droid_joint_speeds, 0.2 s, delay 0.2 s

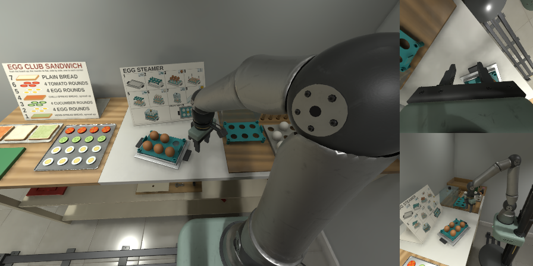R joints 8 6 29 126 -4 48 -26, 390 121 111, 1 0 -100, -75 66 0, 51. Torso joints 479. Base. Head -2 49. Camera 10 147 627, 65 -3 -76, -4 -100 0

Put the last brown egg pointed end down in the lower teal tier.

[0.38, -0.15, -0.35, 0.15, 0.08, -0.03, -0.81, 0.53, 0.000, 0.000, 0.000, 0.00, 0.00, 0.00]
